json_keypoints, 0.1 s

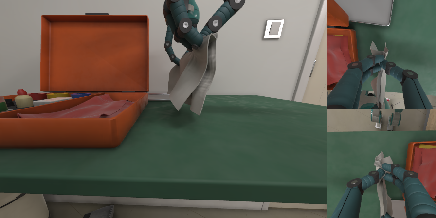R 368 1 1039, 0 0 -100, -21 98 0, 0, tips 0 -1 143, 12 9 146, -12 11 144. L 539 40 1039, 0 1 -100, 21 -98 -1, 0, tips 0 5 143, 12 -2 144, -12 -6 145. Base. Head 12 14. Camera 190 19 981, 95 19 -25, 20 -98 0
{"right": {"points": [367.9, 1.7, 1159.4, 370.1, -8.3, 1039.5, 366.0, 11.3, 1039.4], "thumb": [0.0, -1.5, 142.5], "index": [11.5, 9.1, 146.2], "middle": [-11.5, 11.0, 143.6]}, "left": {"points": [538.5, 38.3, 1159.1, 540.9, 30.0, 1039.0, 536.7, 49.5, 1039.2], "thumb": [0.0, 4.6, 143.0], "index": [11.5, -1.9, 144.1], "middle": [-11.5, -6.4, 145.2]}, "base": [0.0, 0.0, 0.000], "head": [0.202, 0.248]}

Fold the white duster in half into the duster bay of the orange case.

{"right": {"points": [363.9, 18.9, 1153.2, 366.1, 8.9, 1033.2, 362.0, 28.5, 1033.2], "thumb": [0.0, 16.4, 130.6], "index": [11.5, -11.2, 136.0], "middle": [-11.5, 0.1, 138.4]}, "left": {"points": [533.8, 55.7, 1153.6, 536.1, 47.4, 1033.5, 531.9, 66.9, 1033.7], "thumb": [0.0, -14.1, 131.5], "index": [11.5, 10.6, 136.9], "middle": [-11.5, 10.0, 137.1]}, "base": [0.1, -0.2, 0.000]}
